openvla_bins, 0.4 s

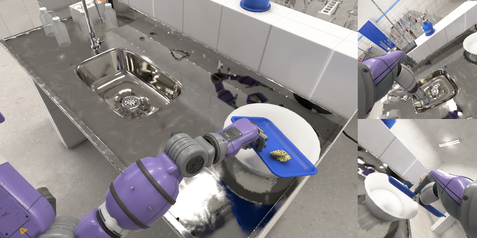R 183 63 660, 55 39 73, 66 -74 -11, 0, tips 16 42 123, 21 55 126, 3 52 125, -13 52 121. L -228 -391 645, -1 68 73, -72 51 -48, 96, tips 15 12 123, 21 -106 124, 4 -106 125, -13 -107 122. Camera 1556, 1 -68 -73

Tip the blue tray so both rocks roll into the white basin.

139 118 123 99 116 141 0 128 128 128 128 128 128 128 128 128 128 128 128 128 128 128 128 128 128 255 128 128 128 128 128 128 128 128 128 128 128 128
